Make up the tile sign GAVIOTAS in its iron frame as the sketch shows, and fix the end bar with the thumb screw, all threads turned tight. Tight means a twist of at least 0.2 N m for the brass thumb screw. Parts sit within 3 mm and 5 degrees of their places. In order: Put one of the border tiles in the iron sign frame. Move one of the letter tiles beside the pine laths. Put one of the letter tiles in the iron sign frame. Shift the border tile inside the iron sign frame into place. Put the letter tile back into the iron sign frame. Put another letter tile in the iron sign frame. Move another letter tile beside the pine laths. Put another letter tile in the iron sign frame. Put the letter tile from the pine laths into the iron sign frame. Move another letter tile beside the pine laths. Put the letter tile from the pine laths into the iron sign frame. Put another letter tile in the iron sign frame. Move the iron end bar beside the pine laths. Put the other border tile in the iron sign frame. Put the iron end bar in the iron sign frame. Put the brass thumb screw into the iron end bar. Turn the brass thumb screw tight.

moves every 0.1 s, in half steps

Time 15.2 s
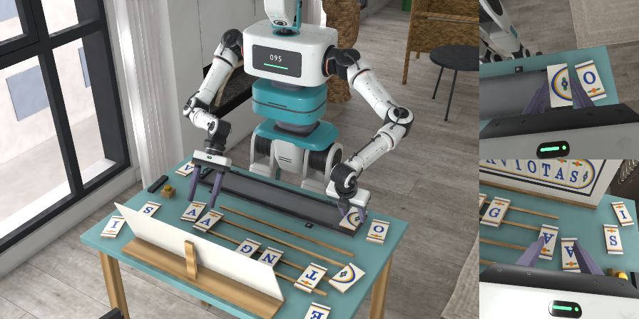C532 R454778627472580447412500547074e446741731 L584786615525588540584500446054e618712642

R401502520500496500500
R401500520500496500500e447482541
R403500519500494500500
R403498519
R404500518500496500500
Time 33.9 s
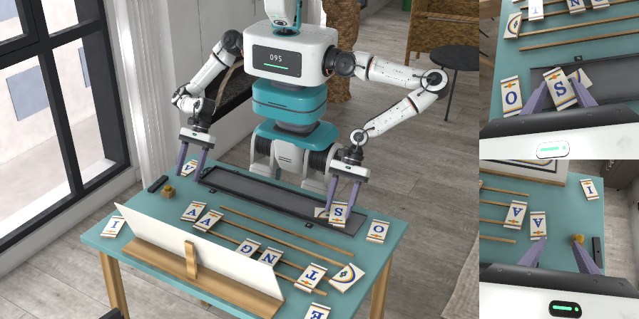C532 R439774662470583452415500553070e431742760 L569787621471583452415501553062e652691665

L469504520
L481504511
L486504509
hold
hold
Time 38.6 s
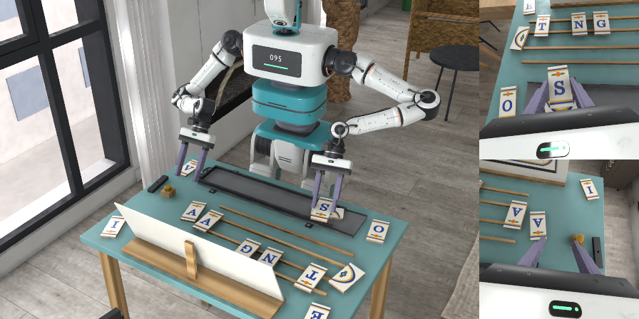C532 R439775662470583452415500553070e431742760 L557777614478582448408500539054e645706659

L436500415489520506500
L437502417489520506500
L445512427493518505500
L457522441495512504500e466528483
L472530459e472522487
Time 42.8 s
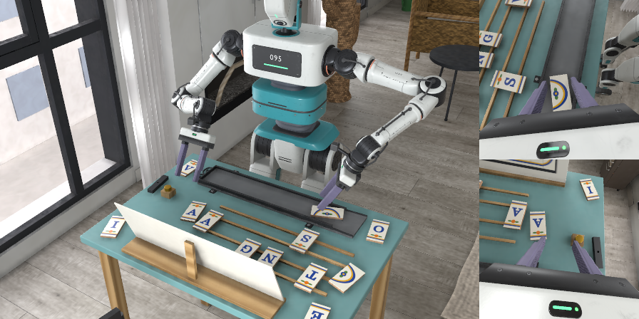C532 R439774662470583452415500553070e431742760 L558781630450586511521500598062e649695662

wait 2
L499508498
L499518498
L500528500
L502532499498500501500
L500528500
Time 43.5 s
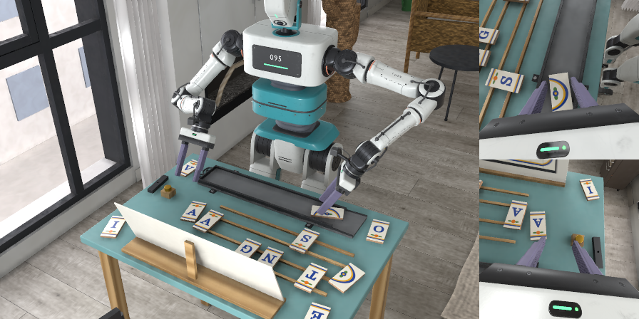C532 R439774662470583452415500553070e431742760 L558786629450586511521500598062e648697661

L500522500
L500514500
L500508500500500500483
hold
hold
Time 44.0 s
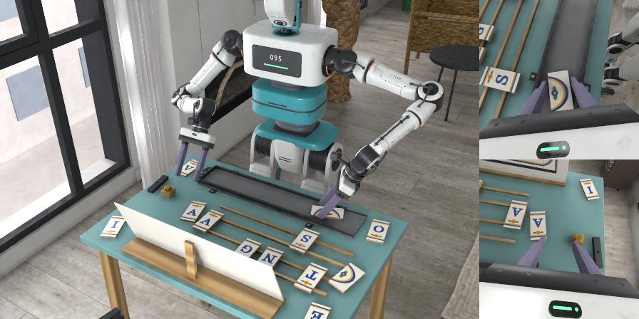C532 R439774662470583452415500553070e431742760 L558790629450586511522500598062e647699661

hold
hold
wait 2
L499500496
L498498494
L495498493
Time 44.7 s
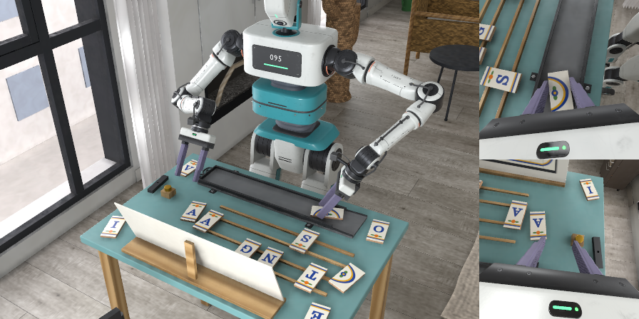C532 R439774662470583452415500553070e431742760 L557790629450586511522500598054e647700660

L495500491
L495500491
L495496493
L497486497
L502474499500498500500
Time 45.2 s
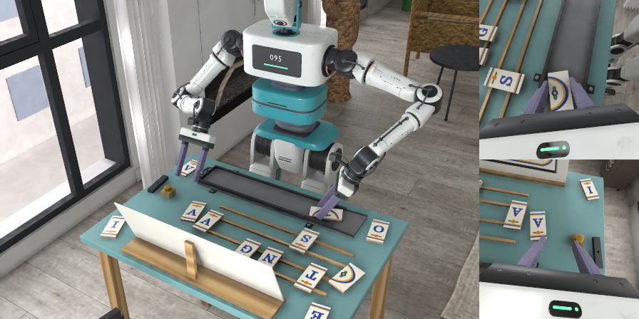C532 R439774662470583452415500553070e431742760 L556789627450586511522500598054e646700660

L505458496500492500500
L511448490500482500500
L526462478500460500500
L539484466501438502500
L546496462501430502500
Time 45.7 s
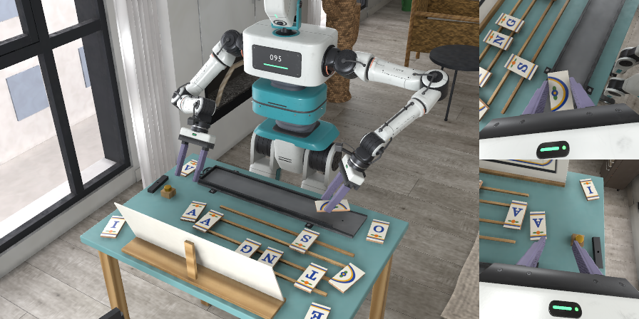C532 R439774662470583452415500553070e431742760 L562779622449586495491501600054e652689665

L547498461500430500500
L546502464502430499500
L543504465502432499500
L539506466500438500500
L536510470500446500500
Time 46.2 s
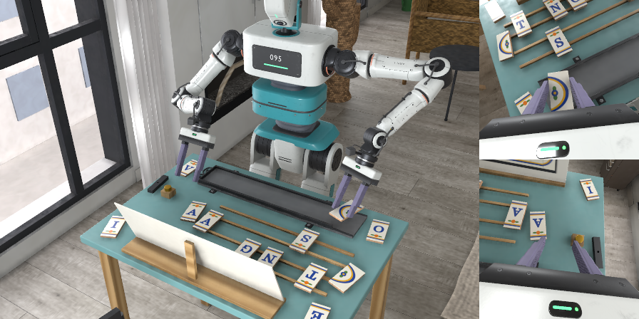C532 R439774662470583452415500553070e431742760 L574780612462586466433500574054e654682669

L531516476500456500500
L523520483498466501500
L513516489498478501500
L505512496
L502508499
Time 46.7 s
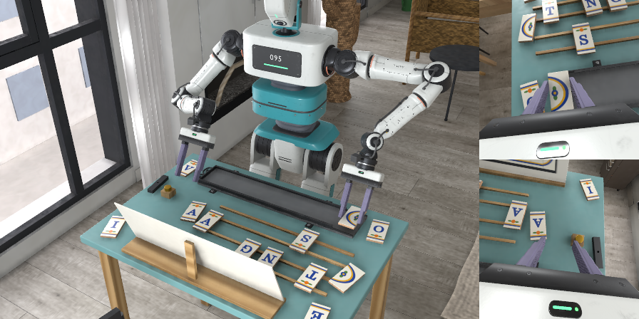C532 R439774662470583452415500553070e431742760 L579784608472585456416500554054e653685667

hold
hold
hold
hold
L498508501
L496516501
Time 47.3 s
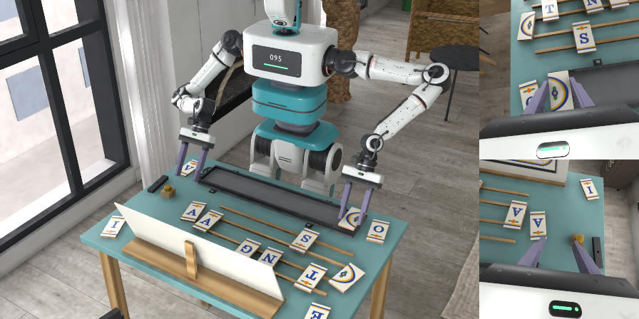C532 R439774662470583452415500553070e431742760 L579786608472585456416500554054e653686667

L496520501
L494518502
L495514504
L497510503500500500510
L498504501500500500506
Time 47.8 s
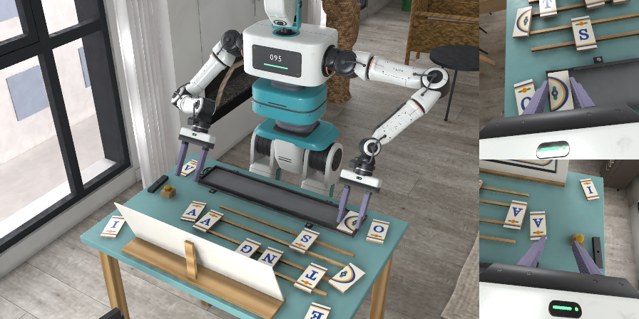C532 R439774662470583452415500553070e431742760 L578790609472585456416500554055e652689666

hold
hold
L500500500
L504500505
L506500511
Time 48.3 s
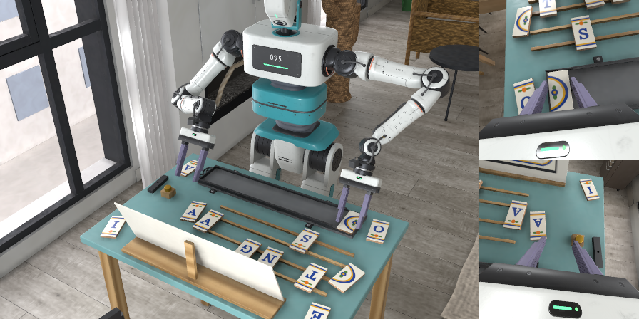C532 R439775662470583452415500553070e431742760 L578790609472585456416500554060e652689666

L505502519
L498502524
L484504525
L469504526
L454504532
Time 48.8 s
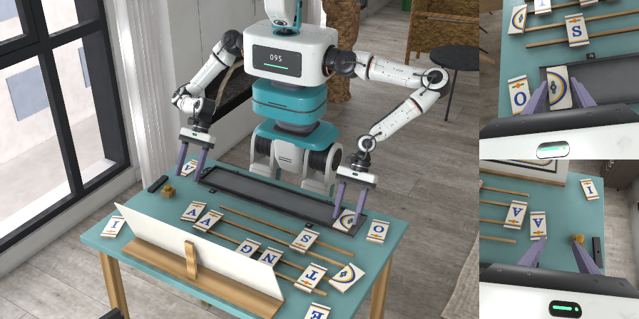C532 R439774662470583452415500553070e431742760 L575790615473585455416501554059e652689666

L450504533
L452504531
L458504526
L466504519
L477504513
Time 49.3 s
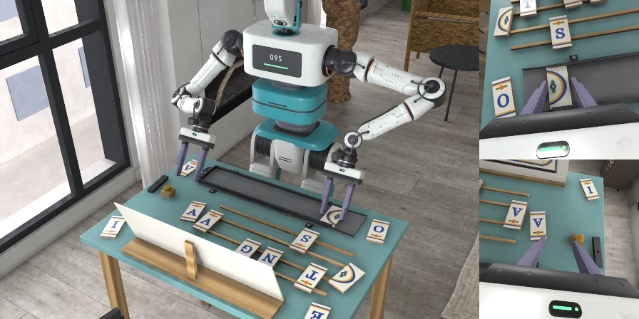C532 R439774662470583452415500553070e431742760 L565790622472585456416501554060e650696663

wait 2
L496504500
hold
L496502500
L496490500
L495474498
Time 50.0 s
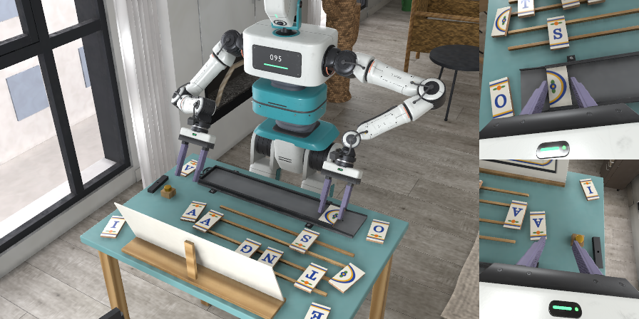C532 R439774662470583452415500553070e431742760 L565790622472586456416500554060e649697663

L491456488
L482448475500500500510
L462460448499500503500
L444480425497500503500e461544463
L437492417496500501500e449552455
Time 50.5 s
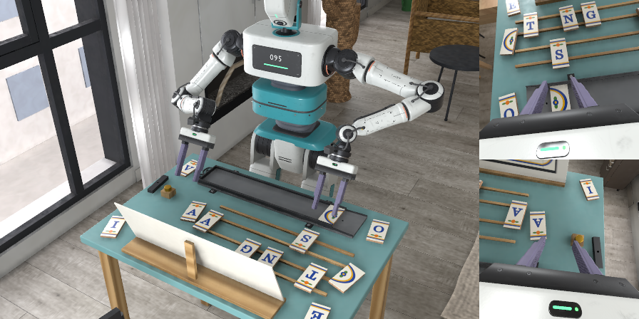C532 R439774662470583452415500553070e431742760 L558779614471585456416500554060e646700659

L437496417496500501500e444550457
L443500427e446542463
L453500436496500501500
L462500450
L471500462496498501500
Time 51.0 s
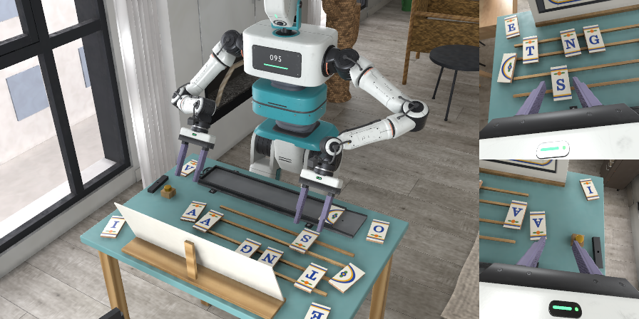C532 R439775662470583452415500553070e431742760 L542779592470584454416500554070e631711649

L483504477
L491504488498500501500
L498502494
hold
hold
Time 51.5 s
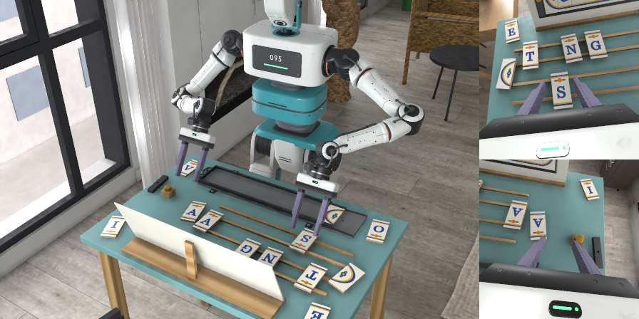C532 R439774662470583452415500553070e431742760 L539779589470583453416500554070e629713648

L501510502
L501522504
L501532504
L501536504501502502500
L501532502
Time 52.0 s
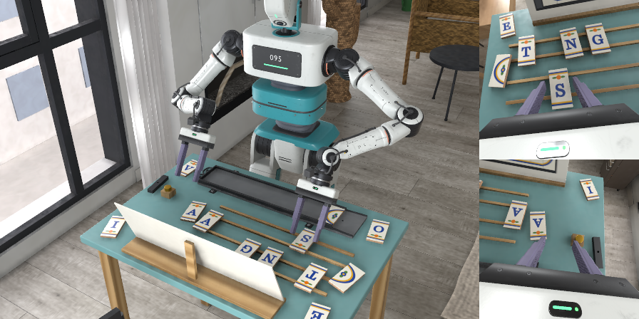C532 R439774662470583452415500553070e431742760 L539786590469583453416500554070e628715648

L501524502500500500500
L500514500
L501508497
hold
hold
L498500501500500500475
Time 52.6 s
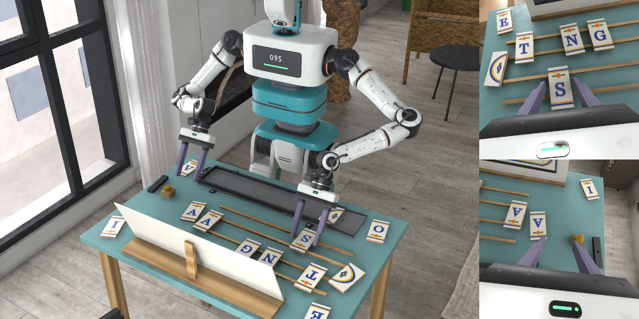C532 R439774662470583452415500553070e431742760 L539790589469583453416500554070e628716649

hold
L500500500
hold
hold
hold
L500498500
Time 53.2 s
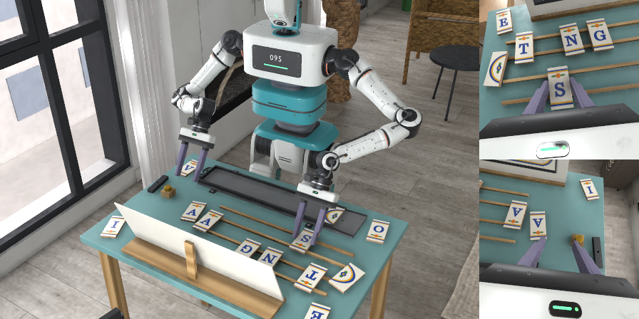C532 R439774662470583452415500553070e431742760 L539790589469583453416500554054e628716649

L500486500
L503472501
L513458506
L526450514
L553464527
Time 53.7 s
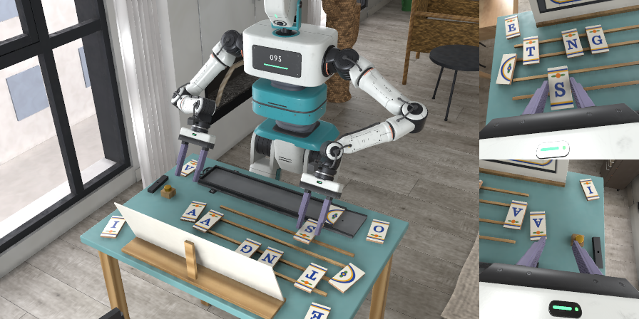C532 R439775662470583452415500553070e431742760 L542781591469583453416500554054e632712650

L575482541
L585494545
L587498545
L587504545
L583508546
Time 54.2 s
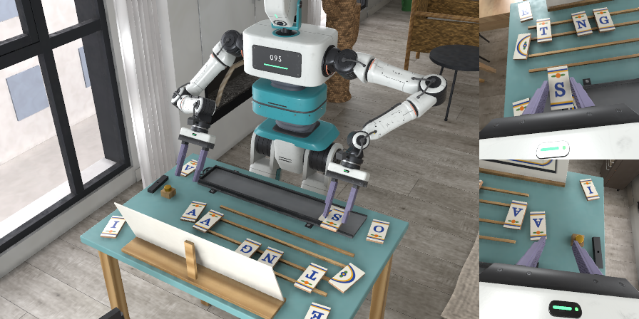C532 R439774662470583452415501553070e431742760 L567779604469582453416500554054e649694662

L575512541
L563518532
L545524524
L530524517
L518520508
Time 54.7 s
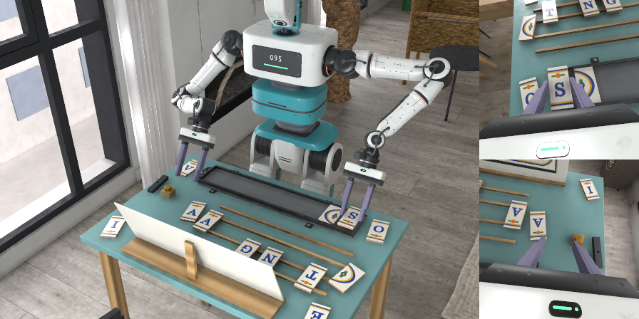C532 R439775662470583452415500553070e431742760 L581785611469583453416500554054e654682670

L507514502
hold
hold
hold
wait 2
L497506499
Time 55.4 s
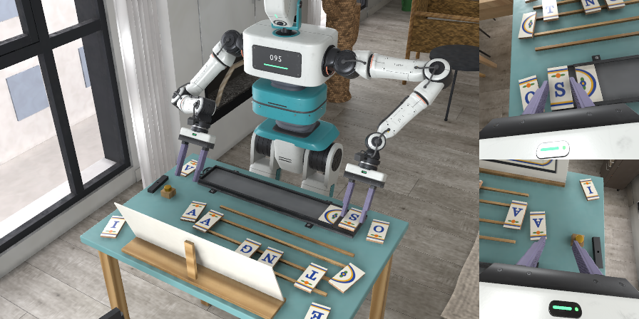C532 R439774662470583452415500553070e431742760 L581786611469583453416500554054e654683669

L496512500
L496514501
L494512502
L494510502
L497508503500500500510
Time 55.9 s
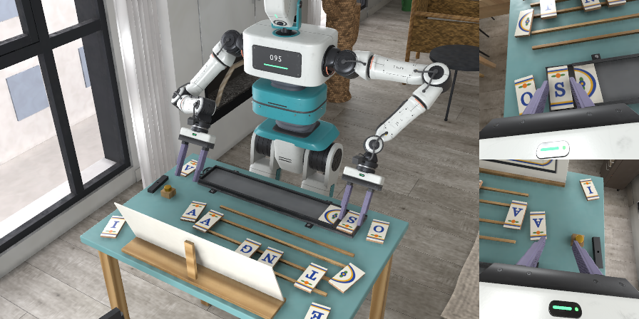C532 R439774662470583452415500553070e431742760 L580789612469583453416500554054e653686668

L501504502500500500506
hold
hold
hold
hold
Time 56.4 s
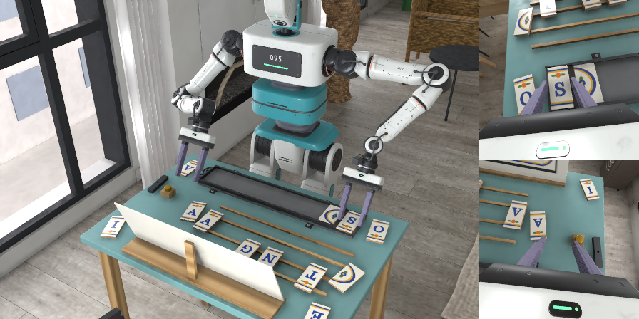C532 R439774662470583452415500553070e431742760 L580790612469583453416500554060e653686668

L498500501
L491500503
L484500508
L476500515
L467500521
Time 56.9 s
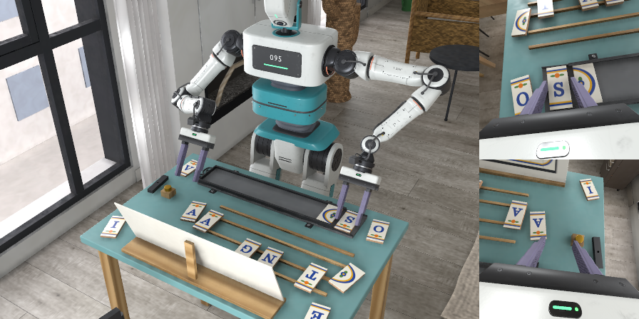C532 R439774662470583452415500553070e431742760 L577790614470583453416500554060e653688667

L460498525
L458498526
L462500523
L465500521
L476500515
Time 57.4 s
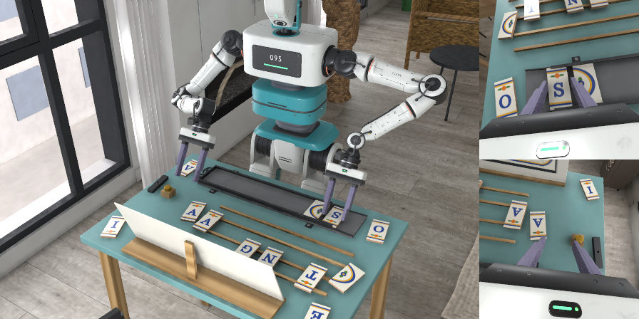C532 R439774662470583452415500553070e431742760 L566790620470583453416500554060e650695664

L485500510
hold
hold
hold
L500486500
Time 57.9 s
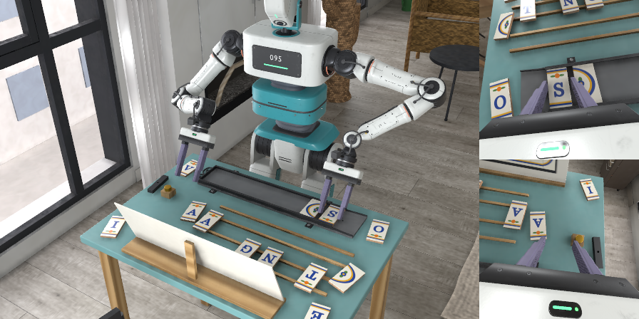C532 R439774662470583452415500553070e431742760 L564790622469583453416500554060e650696663

L496470501
L481456501
L461452499502500499510
L430466496
L402484496501500497500e437578444
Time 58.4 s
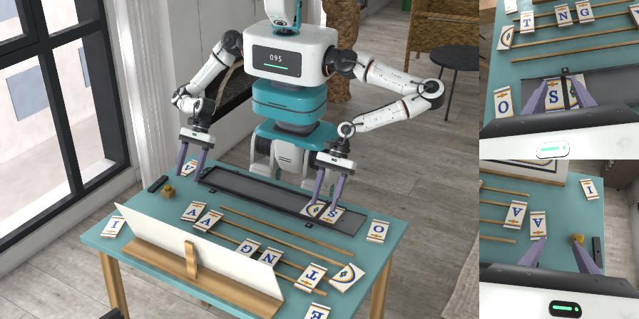C532 R439774662470583452415500553070e431742760 L555779621469583454416499554060e647699660

L392496495501500497500e412582436
L390498496501500497500
L392500497504500499500
L392500495
L392500495502500499500
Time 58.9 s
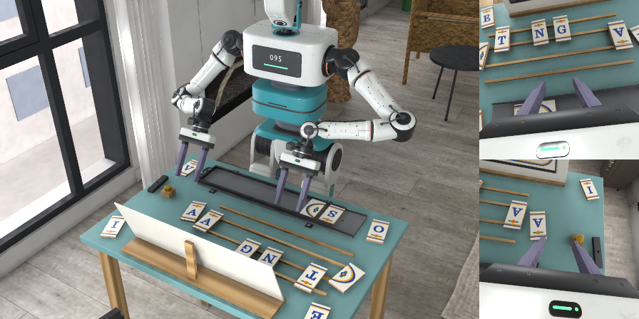C532 R439774662470583452415500553070e431742760 L525779620471585456416500554070e620719646

L390500498502500499500
L390500498502500499500e386522480
L392498495502500499500
L392498495502500499500
L392500497502500499500
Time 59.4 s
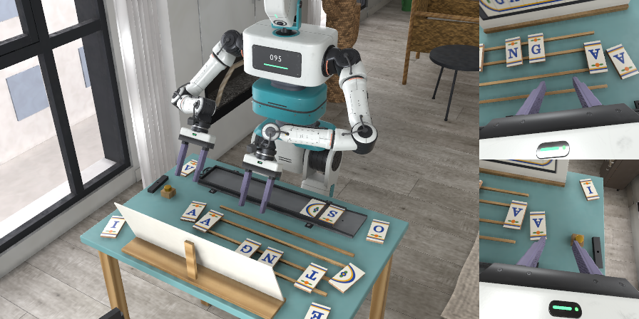C532 R439774662470583452415500553070e431742760 L498779619473586458416500554070e588726641

L392500497502500499500
L394500497502502499500
L403498497
L418498496501500502500e422482518
L437500496
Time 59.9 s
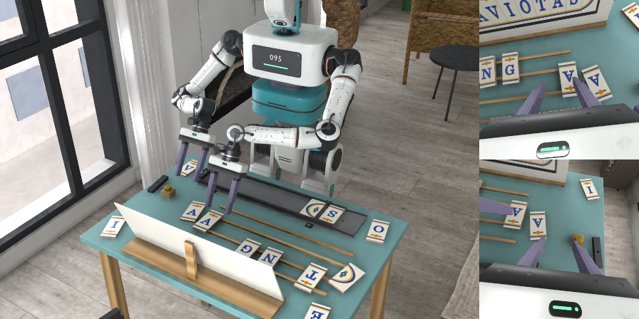C532 R439774662470583452415500553070e431742760 L467779619475588460416500554070e560723646

L452502497500500500500
L470504498
L485504499501500502500
L495504498
L499502498
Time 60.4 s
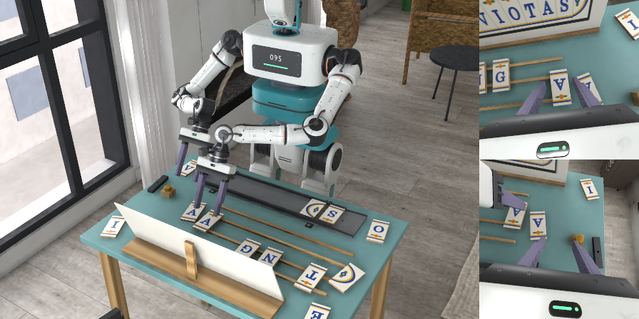C532 R439774662470583452415500553070e431742760 L460780619475588460416500554070e552722649

hold
hold
L502510499
L502522499
L502532499
L502534499500502500500
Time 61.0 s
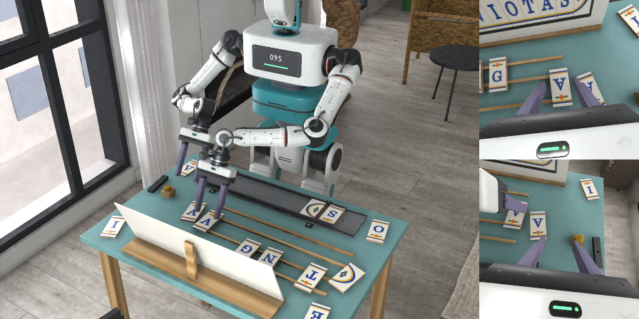C532 R439774662470583452415500553070e431742760 L460784618474588460416500554070e552723650

L503532501
L500524500
L500514500
L500508500500500500475
L500504500
